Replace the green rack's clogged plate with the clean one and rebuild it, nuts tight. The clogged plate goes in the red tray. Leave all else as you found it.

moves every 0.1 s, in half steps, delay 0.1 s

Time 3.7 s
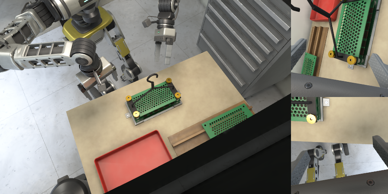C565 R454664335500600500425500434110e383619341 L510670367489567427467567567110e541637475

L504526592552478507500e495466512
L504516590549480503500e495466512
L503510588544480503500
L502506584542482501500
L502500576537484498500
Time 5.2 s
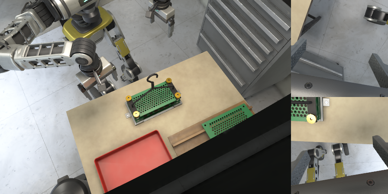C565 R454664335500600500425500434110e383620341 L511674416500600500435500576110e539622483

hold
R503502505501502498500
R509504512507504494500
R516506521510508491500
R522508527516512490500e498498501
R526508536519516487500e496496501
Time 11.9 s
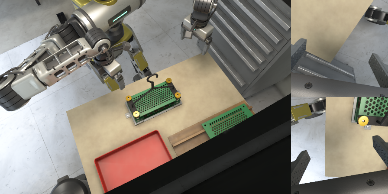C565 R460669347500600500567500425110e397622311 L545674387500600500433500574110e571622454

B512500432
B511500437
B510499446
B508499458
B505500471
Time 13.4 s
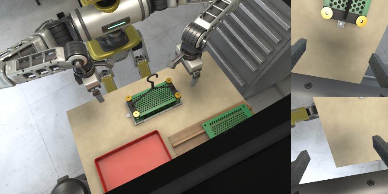C565 R448671336500600500542500409110e378622321 L534674354500600500458500591110e578622411

R584520444e578498475
R569516455e562498483
R547512469498498499500e545500490
R524506483
hold
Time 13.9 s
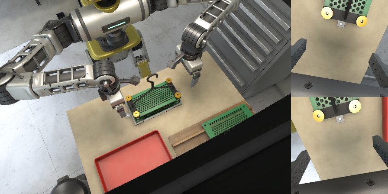C565 R468676324500600500542500409110e396622315 L534674354500600500458500591110e578622411

hold
hold
R502492499500514500460 L498504492500520500460
R504484499500532500460 L494508485500544500460
R512482497500552500460 L490512478500570500460
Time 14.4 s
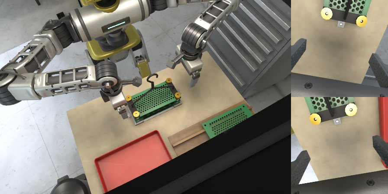C565 R469675323500600500539500408098e397621315 L533674354500600500464500593104e578622411

R521486494500570500464e520478505 L486516471500590500460
R531498492500580500500e530480504 L485518467500598500500e488510464
R539512490500584500500e537488500 L487518468500600500500e489510466
R542524489500584500500e541494499 L488520472500602500500e490514470
R541532489500584500500e541498499 L489524474500602500500e493518473
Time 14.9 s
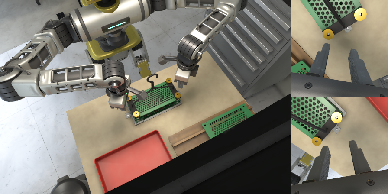C565 R475674321500600500474500403034e403617315 L530679346500600500543500590034e576625402

R531538492500586500500e532502497 L490528478500602500500e494522477
R523546494500586500500e526506497 L491532484498602501500e495522483
R514554496499584498500e518510497 L495538491498602501500e499524490
R506558498499582498500e512512497 L499542496500600500500e502526493
R501552502500572500500e509510495 L499542498500594500500e501524496
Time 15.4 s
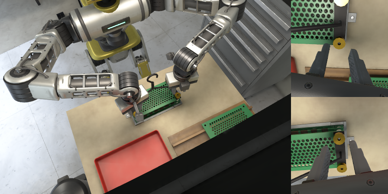C565 R483685319500600500413500452034e412618315 L528687341500600500599500516034e574631396

R499542502500558500500e505510497 L500538500500584500500
R500532500500536500500e506508498 L500532500500558500500
R500524500500516500500 L500524500500528500500
R500512500 L500512500498510501500
hold
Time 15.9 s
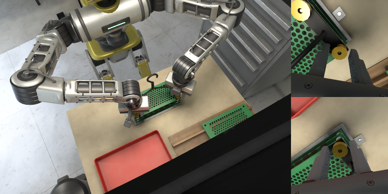C565 R483696319500600500400500495034e414620314 L528696341500600500589500454034e574637395

L500500500500500500500
hold
R500500500500500500466 L500500500500500500466
hold
hold
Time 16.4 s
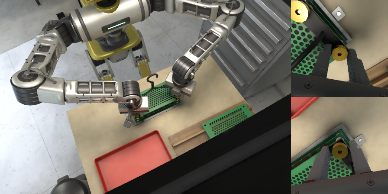C565 R483697319500600500400500495026e414621314 L528697341500600500588500453024e574637395

hold
R500498500500498500500 L500500500500498500500
R500498500500488500500 L500500500500494500500
R501498502500470500500 L500500500500480500500
R499498502500434500500 L500500500500442500500
R499498502500400500500e495512495 L500500500500404500500e500494500
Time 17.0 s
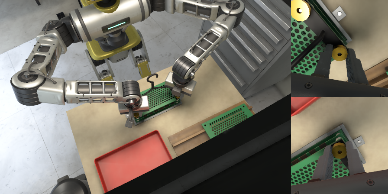C565 R483697319500600500401500484023e414621314 L528697341500600500591500459024e574637395

R500498500500386500500 L500500500500388500500
R500498500502382499500e495514495 L500500500500384500500
R500498500502382499500 L500500500500384500500
R500498500500382500500e495512497 L500498500500384500500e501492502
R499498498500382500500 L500498500500384500500
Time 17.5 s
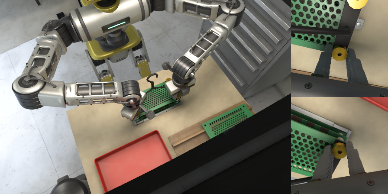C565 R483697320500600500463500407023e413625312 L528697341500600500584500555024e574636395

R499498498500382500500e495510497 L500498500500384500500
R499498498502382499500 L500498500500384500500
R498498501502382499500 L500498500500384500500e501490502
R498498501500382500500 L500498500500384500500
R498498501500382500500e498506499 L501498502500384500500
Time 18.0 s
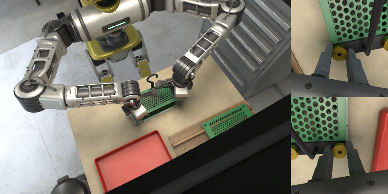C565 R483697319500600500567500426023e412629312 L528697341500600500489500599024e574635395

R500498500500382500500 L501498502500382500500
R500498500500382500500 L500498500500382500500e498490501
R500498500500382500500e498506499 L500498500500384500500
R500498500500382500500 L500498500500384500500
R500498500500382500500 L500498500500384500500
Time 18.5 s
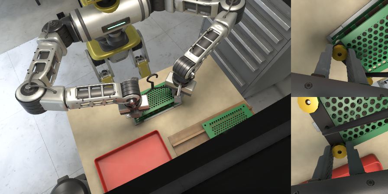C565 R483697319500600500596500528023e412632311 L528697341500600500406500535024e574633395

R500498500500382500500e500506500 L500498500500384500500e498492499
R500498500500382500500 L500498500500384500500
R502498499500390500500 L500498500500392500500
R502498501500432500500e500500500 L500498500500432500500
R502498501500476500500
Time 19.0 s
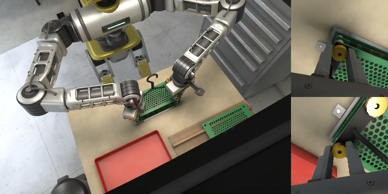C565 R483697319500600499519501598023e412634311 L528697341500600500425500434024e574631395

hold
L500498500500500500500
R501498502502502499511 L500498500500500500510
R501498502502512499500 L500498500500508500500
R500500500500530500500 L500500500500522500500
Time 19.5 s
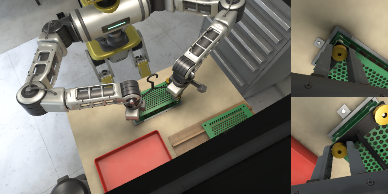C565 R483696319500600500509500600034e412634311 L528697341500600500432500427034e574631396

R500502500500566500500 L500502500500560500500e500498500
R500502500501600502500 L500500500500598500500
R500500500501614502500e502490501 L500500500500614500500
R500500500500616500500 L500502500500618500500
R500498500498618501500 L501500502499618498500e500502500
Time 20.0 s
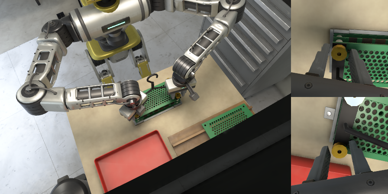C565 R483697319500600500570500571034e412633311 L528697341500600500401500484034e574632396

R498500501500618500500e501490502 L501500502499618498500
R500500500500618500500 L500500500500618500500
R500500500500618500500e501488502 L500500500500618500500
R500500500500618500500 L500500500500618500500
R500500500501618502500e503484503 L500500500500618500500
